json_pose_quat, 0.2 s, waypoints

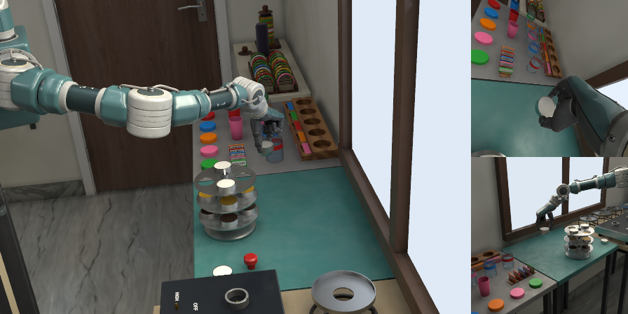R 676 -149 972, 1 -1 -100, 74 67 0, 28, tips 15 17 124, 15 75 125, 7 44 64, -9 41 57, -21 40 52. Base. Camera 125 -1631 1745, 26 85 -46, 94 -34 -9
{"arm": {"position": [0.676, -0.149, 0.972], "rotation": [0.006, 0.408, 0.913, -0.001], "gripper": 0.028, "thumb": [0.015, 0.017, 0.124], "index": [0.015, 0.075, 0.125], "middle": [0.007, 0.044, 0.064], "ring": [-0.009, 0.041, 0.057], "little": [-0.021, 0.040, 0.052]}, "base": [0.000, 0.000, 0.000]}

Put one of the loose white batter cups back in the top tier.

{"arm": {"position": [0.638, -0.193, 1.008], "rotation": [0.001, 0.345, 0.939, 0.000], "gripper": 0.013, "thumb": [0.016, 0.028, 0.123], "index": [0.016, 0.063, 0.123], "middle": [0.007, 0.045, 0.062], "ring": [-0.010, 0.042, 0.056]}}
